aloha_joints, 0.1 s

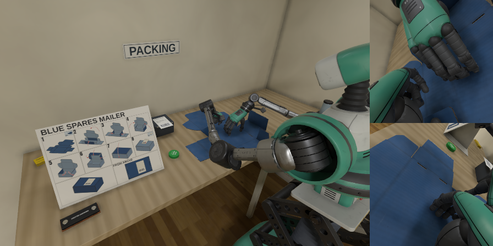R joints 52 26 -40 88 72 -81 -46, 524 -59 816, 1 0 -100, 11 99 0, 74, tips 15 1 124, 21 93 125, 4 88 124, -12 92 122, -28 93 108. L joints 60 13 -38 67 66 -72 -57, 617 16 821, 15 -5 -99, -14 99 -7, 30, tips 16 -16 107, 16 -77 108, 6 -44 74, -10 -40 66, -22 -39 60. Torso joints 206. Base. Camera -102 737 1456, 70 -48 -52, -55 -83 3
[1.052, 0.232, -0.672, 1.165, 1.157, -1.264, -0.990, 0.31, 0.016, -0.016, 0.107, 0.016, -0.077, 0.108, 0.006, -0.044, 0.074, -0.010, -0.040, 0.066, -0.022, -0.039, 0.060, 0.903, 0.459, -0.690, 1.543, 1.257, -1.410, -0.808, 0.77, 0.015, 0.001, 0.124, 0.021, 0.093, 0.125, 0.004, 0.088, 0.124, -0.012, 0.092, 0.122, -0.028, 0.093, 0.108, 0.206, 0.000, 0.000, 0.000]

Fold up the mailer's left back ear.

[1.077, 0.249, -0.660, 1.194, 1.163, -1.305, -0.965, 0.31, 0.016, -0.015, 0.107, 0.016, -0.077, 0.108, 0.006, -0.044, 0.074, -0.010, -0.040, 0.066, -0.021, -0.039, 0.060, 0.889, 0.455, -0.704, 1.516, 1.245, -1.397, -0.828, 0.62, 0.015, 0.008, 0.124, 0.021, 0.089, 0.125, 0.004, 0.089, 0.125, -0.012, 0.092, 0.122, -0.028, 0.093, 0.108, 0.205, 0.000, 0.000, -0.001]
